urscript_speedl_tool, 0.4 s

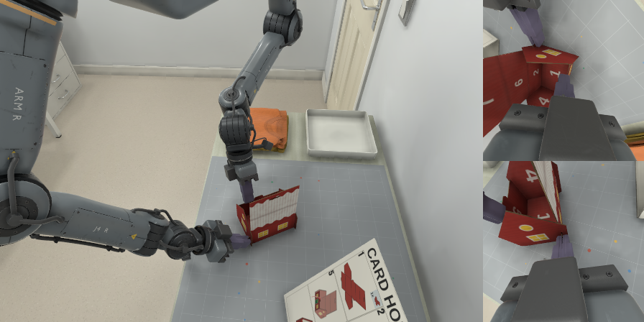R -24 752 403, 71 64 29, 38 0 -92, 0. L -10 699 512, 13 94 -32, -36 34 87, 0. Base. Camera 781, -3 73 68, 100 4 0

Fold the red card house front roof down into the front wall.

speedl(in_tool([0.000, 0.000, 0.000, 0.00, 0.00, 0.00]), a=5) # right
rq_move(255) # right
speedl(in_tool([-0.016, -0.123, -0.112, -0.45, -0.01, 0.00]), a=5) # left
rq_move(255) # left
set_base([0.000, 0.000, 0.000])
